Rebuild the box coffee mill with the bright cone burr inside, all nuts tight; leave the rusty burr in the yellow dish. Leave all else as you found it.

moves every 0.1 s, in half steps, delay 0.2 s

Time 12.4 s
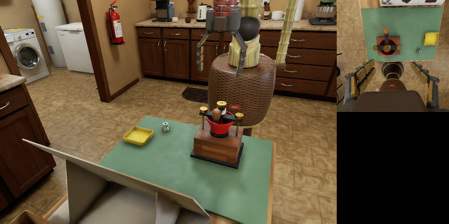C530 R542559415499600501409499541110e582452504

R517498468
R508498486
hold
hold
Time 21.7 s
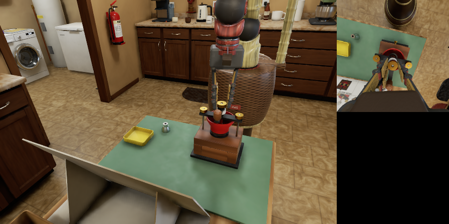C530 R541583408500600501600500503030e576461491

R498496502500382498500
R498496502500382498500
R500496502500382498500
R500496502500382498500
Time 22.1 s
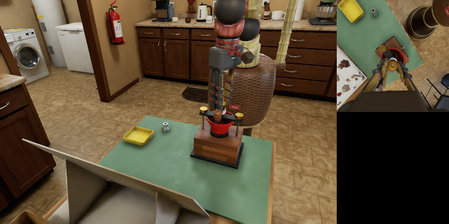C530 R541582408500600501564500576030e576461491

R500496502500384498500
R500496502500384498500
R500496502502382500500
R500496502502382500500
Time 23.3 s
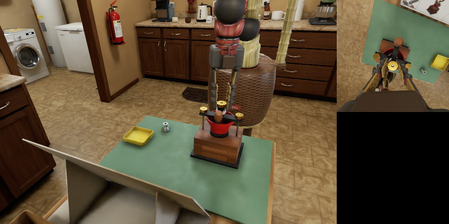C530 R541582407500600500403500476030e577461492

R500496504502382498500
R500496504500382498500
R500496504500382498500
R498496504500384500500
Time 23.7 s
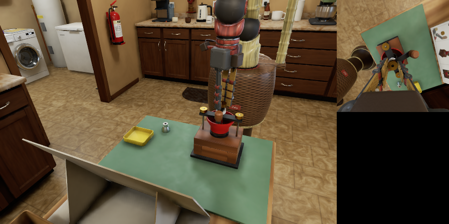C530 R541582407500600500444500417030e577461492

R498496504502384500500
R498496504502382500500
R498496504500384500500
R498496504500398500500
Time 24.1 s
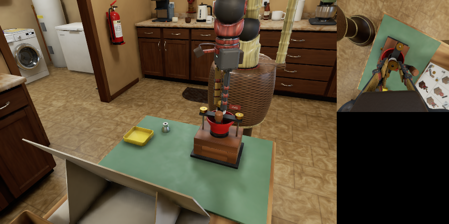C530 R541582407500600500524500403030e577461491

R498496504500416500511
R498496504500440500500
R498496504500462500500
R498496502500482500500
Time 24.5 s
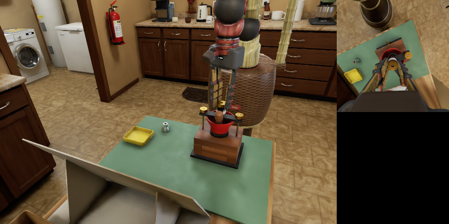C530 R541582408500600500575500434030e577461492

hold
hold
R500498502500500500500
R500498502
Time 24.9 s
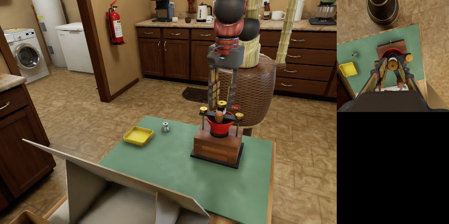C530 R541582408500600500580500440041e577461491

hold
hold
R498496504500546500500
R498496504500594500500
R500496502500616500500
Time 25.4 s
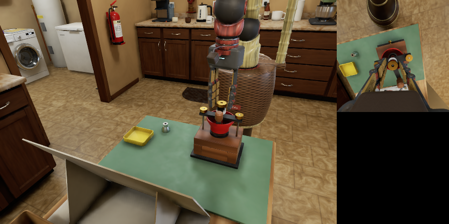C530 R541582408500600500573500432041e576461491

R500496502500616500500
R500498502500616502500
R498498504500618502500
R500496504500618500500
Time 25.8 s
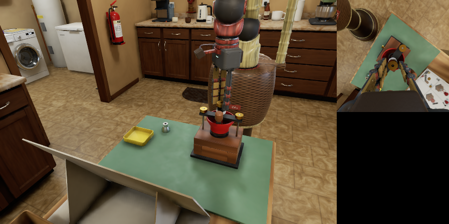C530 R541582408500600500500500400041e576461491

R500496504498616500500
R498496502500616502500
R498498502500618502500
R500496502500618500500
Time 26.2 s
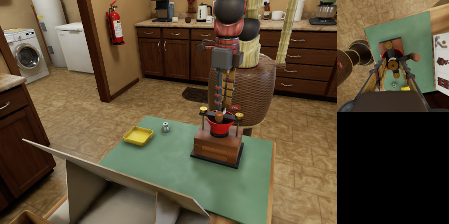C530 R541582408500600500425500433041e577461491

R500498504500616500500
R498496504500616500500
R498496502500616500500
R500496502498618502500
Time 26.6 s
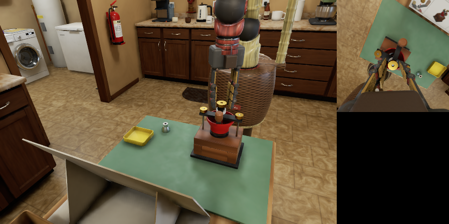C530 R541582408500600501401500511041e577461491

R500498502500618502500
R500498504500616500500
R498496502500616500500
R498496504498616500500
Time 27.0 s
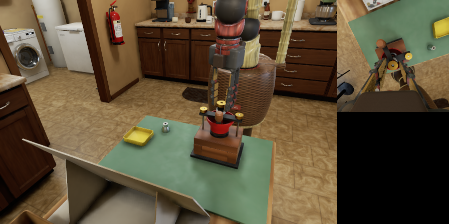C530 R541582408500600501442499581041e577461491

R500496504498618502500
R500496504500618500500
R500496502500616500500
R498498502500616500500
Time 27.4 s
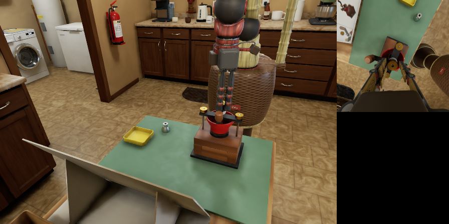C530 R541582408500600501531499595041e577461491

R500498502500616500500
R500496504500618502500
R500496504500614502500
R500496504498602500500
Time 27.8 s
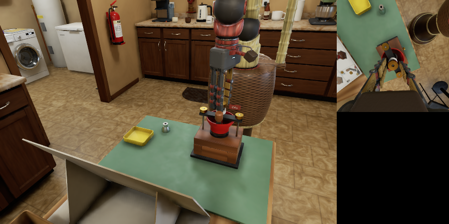C530 R541582408500600501587499550041e576461491

R500498502498584500485
R498498502500560500500
R498496502500538500500
R498496502500518500500
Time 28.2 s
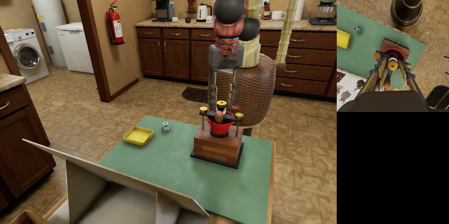C530 R541582408501600501600500491041e576461491

hold
hold
hold
hold
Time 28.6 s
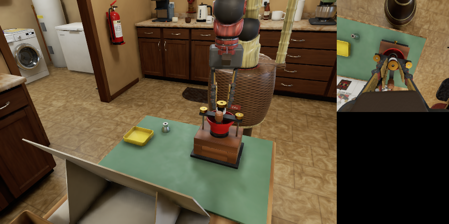C530 R541582408501600501599499483030e576461491

hold
R498496504500454500495
R498496504500408500500
R498496504500384500500
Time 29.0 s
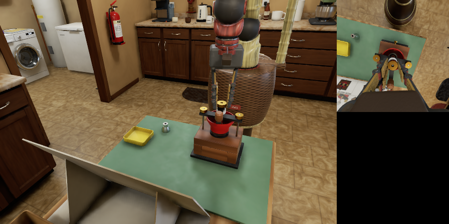C530 R541582408501600501600499494030e576461491

R498496502500382500500
R498496502500384498500
R498496502500384498500
R498496502500384498500
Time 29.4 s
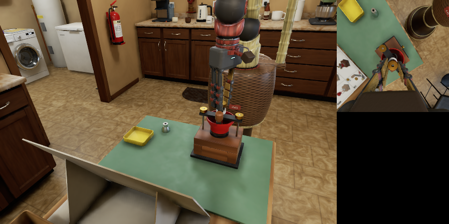C530 R541582408500600501572499569030e577461491

R498496502500382498500
R498496502500382498500
R498496502500384500500
R500496502500384500500
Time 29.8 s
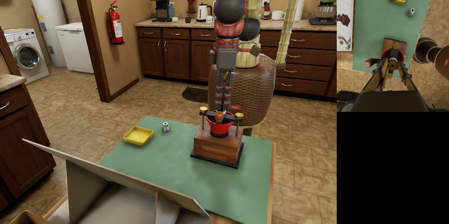C530 R541582408500600501497499600030e576461491

R500496502500384500500
R500496502500382498500
R500496502500382498500
R500496502500384500500
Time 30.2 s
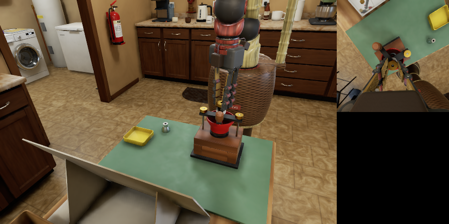C530 R541582408500600500424500565030e577461491

R500496502500384500500
R500496502500382498500
R500496504500382498500
R500496504500384498500
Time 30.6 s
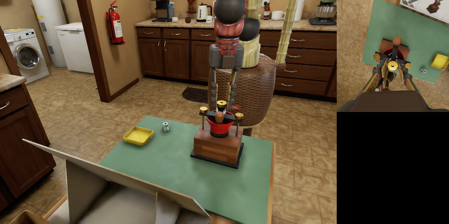C530 R541582408500600500401500487030e577461491

R500496504500384498500
R500496504500384498500
R500496504500382500500
R500496504500382500500
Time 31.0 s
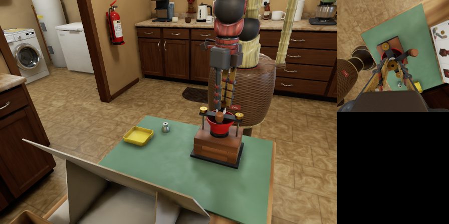C530 R541582407500600500443500418030e577461492

R500496504502384500500
R500496504502384500500
R498496504500386498500
R498496504500398498500
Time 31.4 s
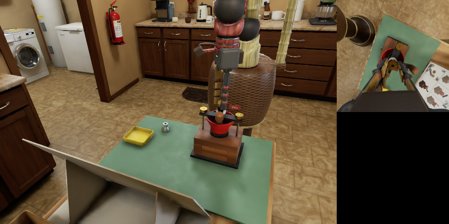C530 R541582407500600500522500402030e577461492

R498496504500416500511
R498496504500440500500
R498496504500462500500
R498496504500480500500
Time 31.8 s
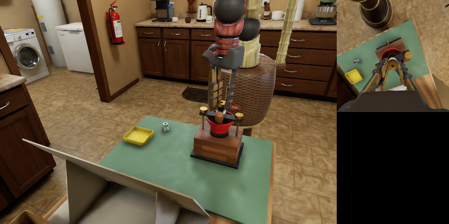C530 R541582407500600500574500433030e577461492

hold
hold
hold
hold
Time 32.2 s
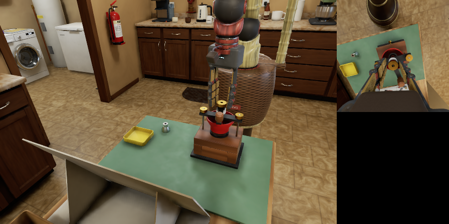C530 R541582408500600500580500440041e577461492

hold
R500496502500548500500
R500496502500594500500
R500496502500616500500
R500498504500616500500
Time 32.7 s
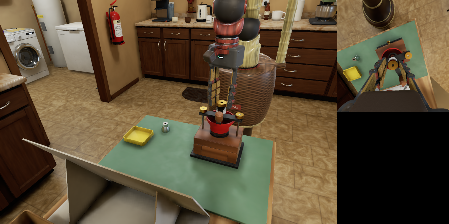C530 R541582407501600500557500418041e577461492

R498498504500616502500
R498496504500616502500
R500496502500616500500
R500496502500618500500
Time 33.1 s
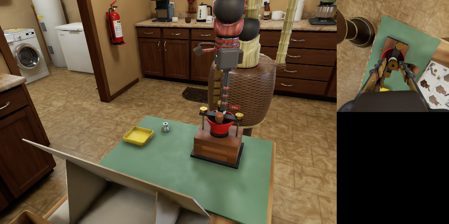C530 R541582408500600500478500403041e577461492

R498498502500618500500
R500498502500616500500
R500498504500616500500
R500496504500616502500
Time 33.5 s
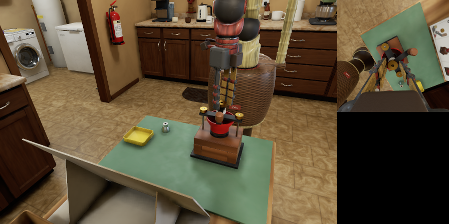C530 R541582407501600500413501451041e577461492

R498496504500618502500
R500496502500618500500
R498496502500616500500
R498496502500616500500
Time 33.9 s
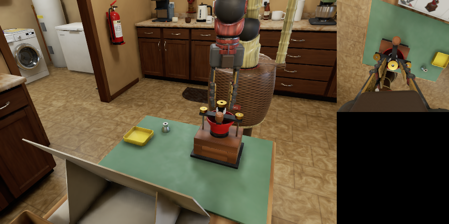C530 R541582407500600500409500542041e577461492

R500498504500616500500
R500498504500616500500
R500496504500618502500
R500496502500618502500
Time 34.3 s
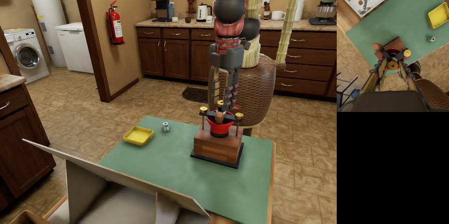C530 R541582408500600501460500592041e577462491

R500496502498616500500
R498498504498616500500
R498496504500616500500
R500496504500616500500
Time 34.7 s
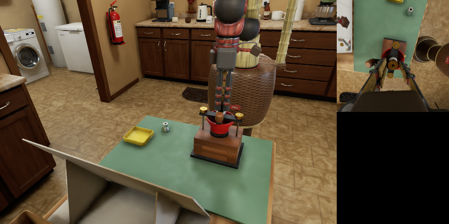C530 R541582408500600500542500591041e577461492

R500496502500618502500
R500498502500614502500
R500498502500602500500
R500498502500584500485
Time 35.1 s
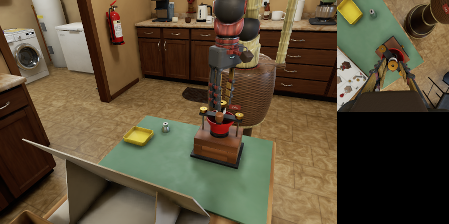C530 R541582408500600501595500531041e577461491

R498496504500560500500
R500496502500538500500
R500496502498518500500
hold
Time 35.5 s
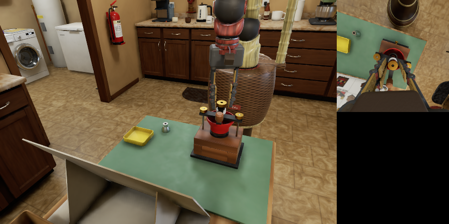C530 R541582407501600501599500483038e577462491

hold
R500496504500500500500
Re494498484
R500496504500500500495
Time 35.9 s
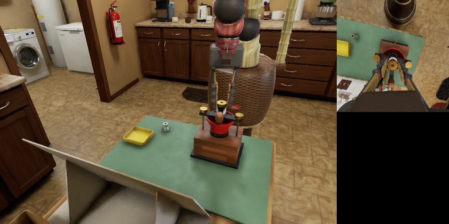C530 R541582407500600500598500482030e577461492

hold
hold
R500496504500454500500
R500496504500408500500
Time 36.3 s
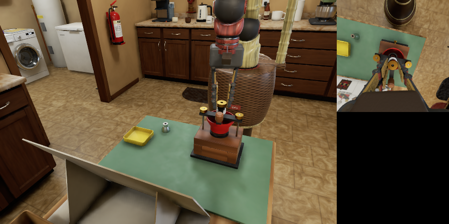C530 R541582407500600500598500482030e577461492

R500496504500384500500
R500496504500382500500
R498496502500382500500
R498496502500382500500
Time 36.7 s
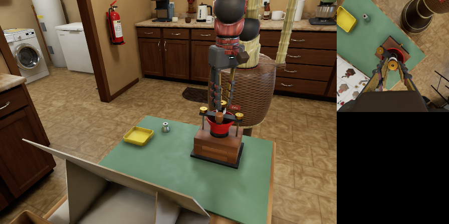C530 R541582408500600500579500561030e577461492

R498496502500382500500
R498496502500384498500
R498496502500384498500
R498496502500384500500
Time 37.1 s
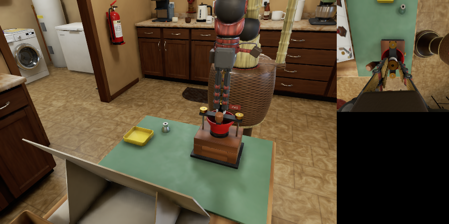C530 R541582408500600500518500598030e577461491

R500496502500382500500
R500496500500382500500
R500496500500382500500
R500496500500384498500
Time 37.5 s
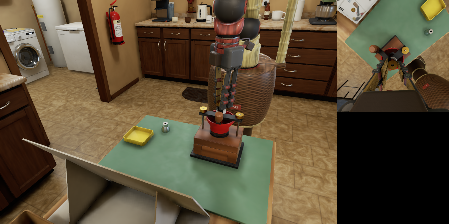C530 R541582408500600500439500579030e577461492

R500496500500384498500
R500496500500382500500
R500496500498382500500
R502496502498384498500
